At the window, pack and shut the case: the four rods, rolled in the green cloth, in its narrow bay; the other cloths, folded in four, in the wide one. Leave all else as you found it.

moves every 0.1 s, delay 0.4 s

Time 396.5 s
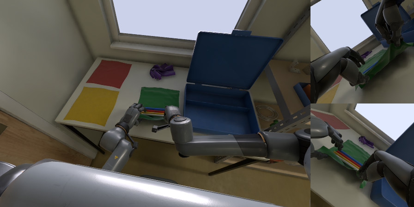C557 R516653324490599511505489599000t515542623i524549624m506550626r487547621e605587270 L484656334530581551472559424038t517480624i526426625m506426624r485426621e435615209 E510556

hold
hold
hold
hold
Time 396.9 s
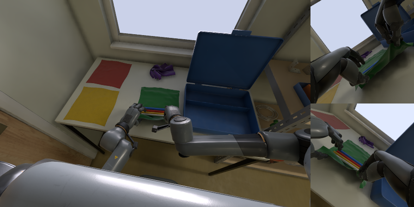C557 R516653324490599511504489599000t515542623i524549624m506550626r487547621e605587270 L484656334530581551472559424038t517480624i526426625m506426624r485426621e435615209 E510556

hold
hold
hold
hold
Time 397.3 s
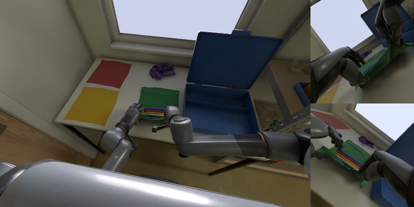C557 R516653324490599511504489599000t515542623i524549624m506550626r487547621e605587270 L484656334530581551472559424038t517480624i526426625m506426624r485426621e435615209 E510556

hold
hold
hold
hold
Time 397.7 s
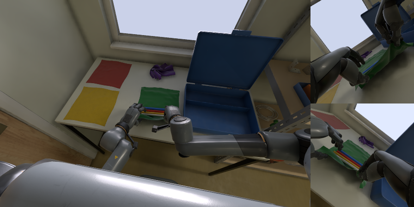C557 R516653324490599511504489599000t515542623i524549624m506550626r487547621e605587270 L484656334530581551472559424038t517480624i526426625m506426624r485426621e435615209 E510556

hold
hold
hold
hold
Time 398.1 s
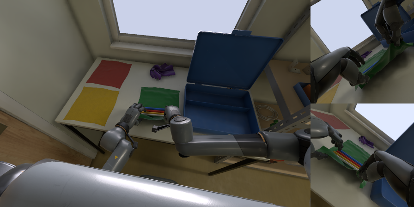C557 R516653324490599511504489599000t515542623i524549624m506550626r487547621e605587270 L484656334530581551472559424038t517480624i526426625m506426624r485426621e435615209 E510556

hold
hold
hold
hold
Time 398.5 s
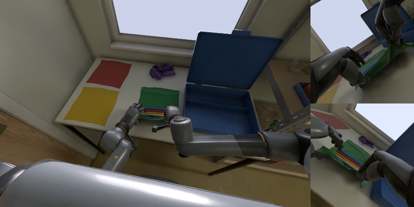C557 R516653324490599511504489599000t515542623i524549624m506550626r487547621e605587270 L484656334530581551472559424038t517480624i526426625m506426624r485426621e435615209 E510556

hold
hold
hold
hold
